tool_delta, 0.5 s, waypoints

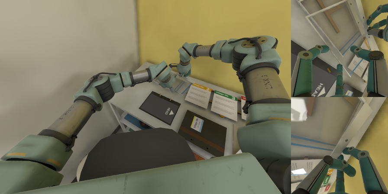R 286 487 599, 24 94 25, 65 -35 67, 23, tips 0 28 100, 12 10 146, -11 10 146. L 170 474 480, 40 81 42, 56 -58 59, 64, tips 0 40 146, 34 -19 147, -35 -19 146. Base. Head -8 51. Camera 1337, 0 78 63, 100 0 0

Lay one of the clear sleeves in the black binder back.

R500497499500500500485t500500500i498496498m501496498 L500502500499500500499t500500500i500502500m500504501 B450482597
